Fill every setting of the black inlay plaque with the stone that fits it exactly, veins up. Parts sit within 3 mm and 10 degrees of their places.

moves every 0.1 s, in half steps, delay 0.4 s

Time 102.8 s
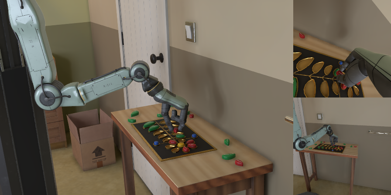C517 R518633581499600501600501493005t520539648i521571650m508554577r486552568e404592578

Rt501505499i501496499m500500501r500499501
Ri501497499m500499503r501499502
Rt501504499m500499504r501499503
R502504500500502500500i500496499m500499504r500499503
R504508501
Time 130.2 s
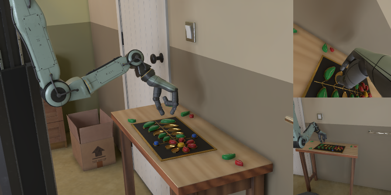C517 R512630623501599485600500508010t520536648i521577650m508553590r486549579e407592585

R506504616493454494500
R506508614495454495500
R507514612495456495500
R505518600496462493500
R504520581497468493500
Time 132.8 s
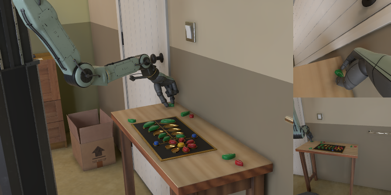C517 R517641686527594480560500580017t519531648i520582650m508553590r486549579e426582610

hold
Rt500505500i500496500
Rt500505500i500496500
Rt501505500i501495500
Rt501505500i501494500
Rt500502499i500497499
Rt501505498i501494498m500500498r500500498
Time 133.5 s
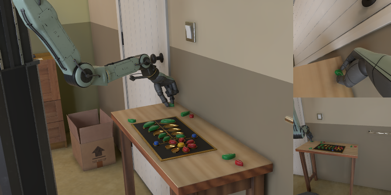C517 R517641686527594479560500580010t519536649i520579650m508553590r486549579e426582610

R499502498t500508497i501492497m500499496r500500496
R499492498
R500480498m500500496r500500496
R500462498t501505499i501495499m500500496r500500497
R499452494t501503499i501497499m500500496r500500497
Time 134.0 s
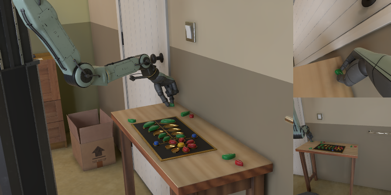C517 R517641686528594480560500580006t519540649i521576650m508553589r486549579e426582610

R500460473500496502500m500500497r500501498
R501472451500492502500i500496499
R499486424500488500500t500505499i500495499
R499496401500486500500t500506499i500494499m500500499r500501499
R500500387500484500500t501507499m500501498r500501498
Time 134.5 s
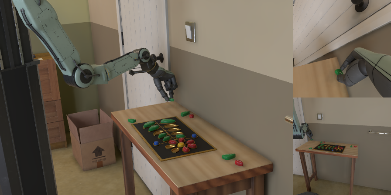C517 R517633684527594480560500580005t519540649i521576650m508552582r486549573e425582610

R501500381500482500500t501507498i501493498m500501497
R500502379498482501500t501508498m500501497r500501497
R500502379498482501500i501492498m500500497
R500502379500484500500m500500498r500501498
R500504379500484500500
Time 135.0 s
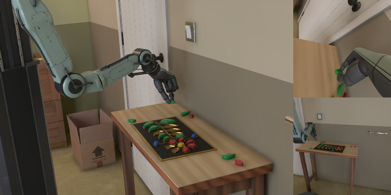C517 R517630663530594483550499587005t519540649i521576650m509553581r486550571e419588596

R500508379498482501500
R501514383498482501500
R501520398498486501500
R500522414498488501500
R500516440498492501500
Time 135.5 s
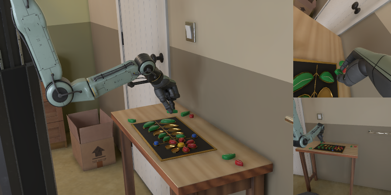C517 R516630626532594490533499595005t519540649i521576650m509554577r486552568e411591583

R501510467498496500500
R501506486t501507498i501494498
Rt501504499i501496499m500500501r500499501
Rm500500503r500499502
Rt500504499m500499504r500499503
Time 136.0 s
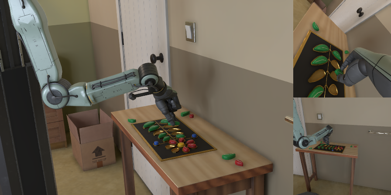C517 R516635604533594494521499598005t519540649i521576650m509554577r486552568e410591578

Ri500496499r500499503
R500504500
R500508500500502500500
R500514498500504500500m499500502r500500501
R500520498
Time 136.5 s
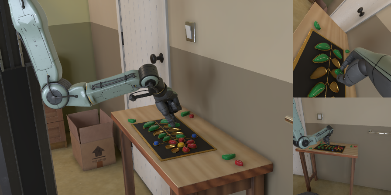C517 R516635603533594493521500598006t520540649i521576650m509553579r486551570e411591577

R500518500
R500510500
R500504500
hold
hold
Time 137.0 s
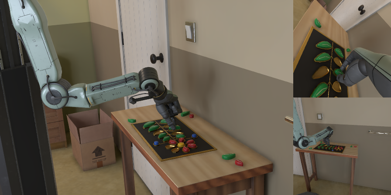C517 R517638602533594492522500597005t519540649i521576650m508552582r486550572e410591577

R500502500t500503499i500497499
Rt500501500i500499500
R502502500t500499500i500501500
R501502502
Rt500499500i500501500
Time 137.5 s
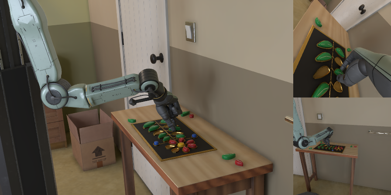C517 R517640602533594492522500597005t519540649i521576650m508552582r486550572e410591577

R500500502t500499500i500502500
R500490502t500497500i499504500
R500480500i499503500
R501466502t500497500i499501500m500500501r500500501
R503458507500498500500t500497500i500499500m500500503r500499504
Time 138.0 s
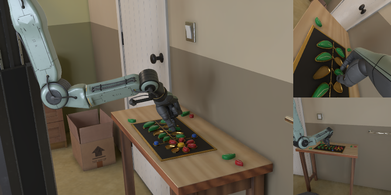C517 R517640603533594492522500597008t519538649i521577650m508553582r486550572e410591578

R510464527500492502500m500499504r500499505
R517476551501486506500m500499504r500499505
R526490580502478511500m500500503
R534498600501472513500m500500503r500500502
R537506607501470513500m500501502
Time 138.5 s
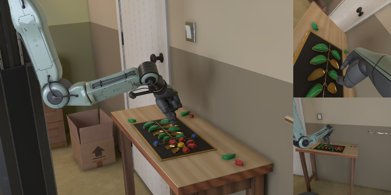C517 R517632604534594493521500598013t519534649i520580650m508552584r486549575e411591578

R535510607502470511500m500501502
R532514598502472511500
R528516589500474510500
R521516569501480506500
R513512542501488502500
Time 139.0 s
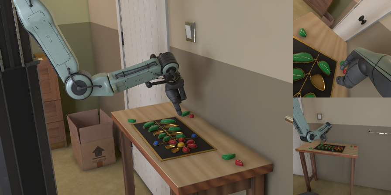C517 R524631626526597499500501600013t519533649i520579650m508552588r486549579e430586583

R506506520
R503500507502498500500
hold
hold
hold
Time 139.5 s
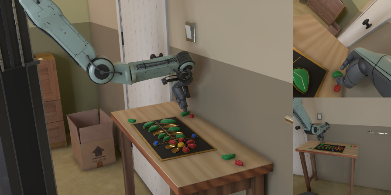C517 R531635648517598503479501598014t519533649i520579650m508552589r486549579e449575594

R500502500t500496500i499504500
R500504500500502500500t500494500i499506500
R500508500
R502512500
R502516500t501499500
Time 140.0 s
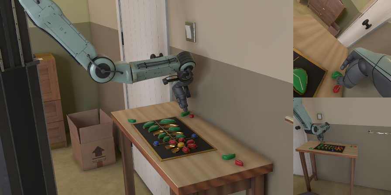C517 R531635649517598504479500598014t519533649i520579650m508552589r486549579e450574594

R502518500500502500500
R502516500
R500514500
R500510500
hold
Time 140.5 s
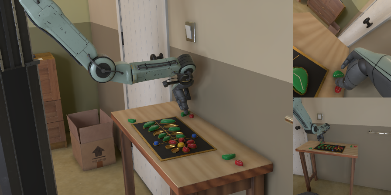C517 R531639649517598503480500598022t519527649i520585650m508553589r486549579e451573594

hold
R498504500t500503500i500498500
Rt500506500i501495500
hold
Rt500506500i501495500
Rt500505500i500495500
Rt500505500i500495500
